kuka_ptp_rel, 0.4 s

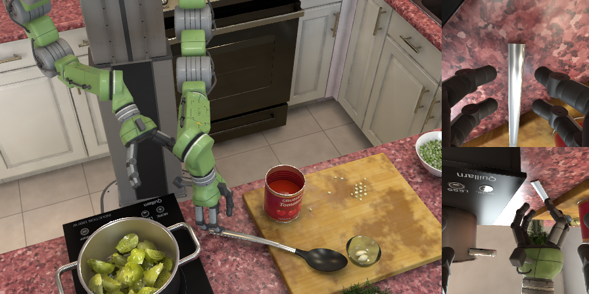R joints -33 -44 59 95 156 64 80, 485 37 146, 73 37 -57, -45 90 0, 126, tips 18 -74 147, 18 74 147, -18 74 147, -18 -74 147. L joints -9 13 45 45 29 -121 15, 613 163 66, 13 19 -97, -84 55 0, 35, tips 18 26 147, 18 -26 146, -18 -26 146, -18 26 146. Torso joints 820. Camera 1391 18 1152, -68 13 -72, 20 98 -1

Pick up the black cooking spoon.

R: PTP_REL {A1 0.01, A2 -0.05, A3 0.00, A4 0.05, A5 0.01, A6 -0.02, A7 0.00}
L: PTP_REL {A1 2.14, A2 3.38, A3 -6.17, A4 -2.04, A5 -3.94, A6 7.72, A7 -5.29}
L: GRIP(24.4)
L: SET_thumb({thumb_x 0.0, thumb_y -1.6, thumb_z 1.2})
L: SET_index({index_x 0.0, index_y 2.3, index_z 0.9})
L: SET_middle({middle_x 0.0, middle_y 2.3, middle_z 0.9})
L: SET_ring({ring_x 0.0, ring_y -2.3, ring_z 0.9})
